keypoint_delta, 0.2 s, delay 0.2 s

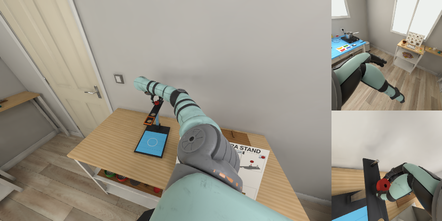R -66 448 687, 0 100 0, 88 0 47, 29, tips 14 19 105, 18 60 105, 3 60 105. L -531 124 -130, -36 65 67, 82 -13 56, 81, tips 13 10 103, 18 -89 104, 3 -89 105. Base. Head -60 37. Camera 726, 0 60 80, 100 0 0

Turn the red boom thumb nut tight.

R500499500498501494503501503t500499500i500501500m500501500 L500500499501499501501500501 B500500500
